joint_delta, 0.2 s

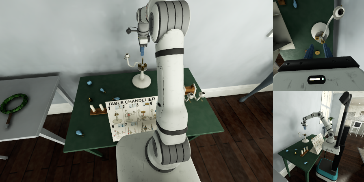R joints 2 34 79 0 67 92, 671 -24 1089, 0 1 -100, 100 -8 0, 34. Torso joints 545. Base. Head -10 54. Camera -4 137 1568, 58 -11 -81, -18 -98 0

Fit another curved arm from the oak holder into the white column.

R543461580499460312500 B500500500
